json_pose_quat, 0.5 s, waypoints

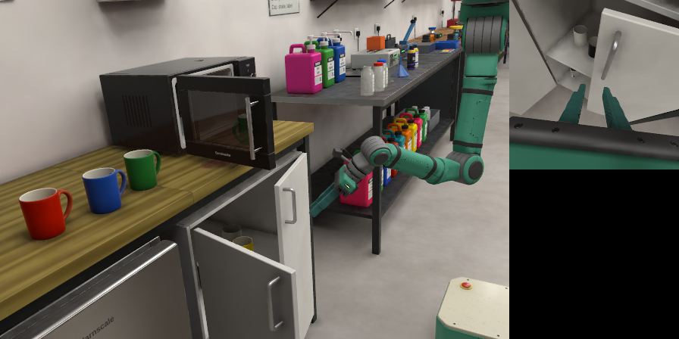R 465 464 750, 65 26 -71, 37 -93 0, 36. Camera -124 1674 1380, 52 -78 -33, -84 -53 -8
{"arm": {"position": [0.465, 0.464, 0.750], "rotation": [0.070, -0.909, -0.172, -0.372], "gripper": 0.036}}

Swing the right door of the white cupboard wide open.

{"arm": {"position": [0.535, 0.470, 0.730], "rotation": [0.057, -0.915, -0.139, -0.373]}}
